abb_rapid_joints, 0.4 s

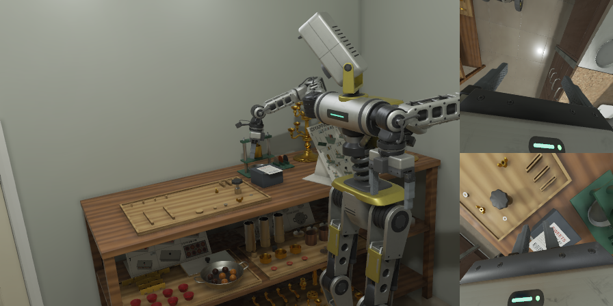R joints 81 130 -99 116 -92 61 13, 181 -559 158, 20 -6 -98, -45 -89 -4, 27. L joints 33 114 -30 118 110 -85 15, 286 443 299, 0 0 -100, 0 100 0, 110. Torso joints 489. Base. Camera 1091 1278 774, -38 -88 -28, -90 42 -9
T_ROB_R: MoveAbsJ [80.7,129.8,-99.0,116.4,-92.3,60.7,13.4], vmax, fine, tool0;
T_ROB_R: g_MoveTo 26.9;
T_ROB_L: MoveAbsJ [33.2,113.9,-30.1,118.5,109.9,-85.2,14.9], vmax, fine, tool0;
T_ROB_L: g_MoveTo 110.0;
Set_torso [488.6];
Set_base [0.0,0.0,0.0];

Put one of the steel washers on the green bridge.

T_ROB_R: MoveAbsJ [76.5,112.1,-103.7,121.0,-102.3,61.2,50.3], vmax, fine, tool0;
T_ROB_L: MoveAbsJ [33.2,113.9,-30.2,118.5,109.9,-85.2,14.9], vmax, fine, tool0;
Set_base [0.2,0.0,0.0];
